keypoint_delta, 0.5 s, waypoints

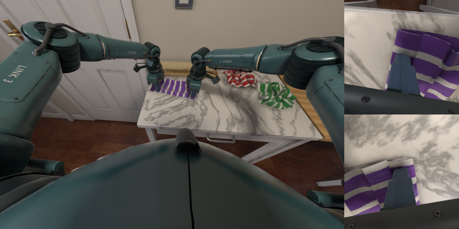R 114 442 448, 1 100 5, -24 5 -97, 0. L -82 445 501, 3 100 5, 23 -5 97, 0. Base. Head 6 54. Camera 1300, 0 81 58, 100 0 0

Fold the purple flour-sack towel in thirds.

R502502506504499520494500480 L501502506505500521495502482 B500500500 E500500
